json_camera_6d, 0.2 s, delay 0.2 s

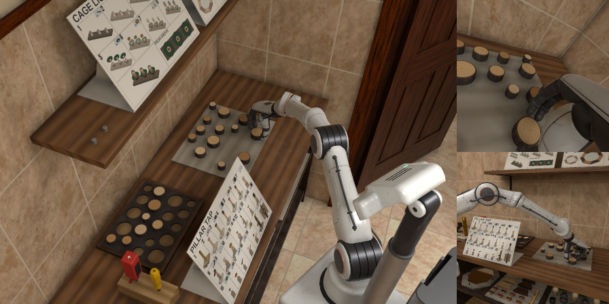R 128 -95 2086, -11 68 72, -46 -68 57, 58, tips 21 27 176, 34 106 178, 9 105 178, -14 57 94, -30 55 84. Base. Camera 1523, 1 -67 -74
{"arm": {"position": [0.128, -0.095, 2.086], "rotation": [-0.883, 0.270, -0.385, -0.458, -0.681, 0.572], "gripper": 0.058, "thumb": [0.021, 0.027, 0.176], "index": [0.034, 0.106, 0.178], "middle": [0.009, 0.105, 0.178], "ring": [-0.014, 0.057, 0.094], "little": [-0.030, 0.055, 0.084]}, "base": [0.000, 0.000, 0.000]}

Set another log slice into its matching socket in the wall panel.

{"arm": {"position": [0.128, -0.091, 2.088], "rotation": [-0.883, 0.270, -0.384, -0.457, -0.683, 0.570], "gripper": 0.054, "thumb": [0.021, 0.028, 0.176], "index": [0.034, 0.100, 0.178], "middle": [0.009, 0.103, 0.178], "ring": [-0.014, 0.057, 0.093], "little": [-0.030, 0.055, 0.084]}, "base": [0.000, 0.000, 0.000]}
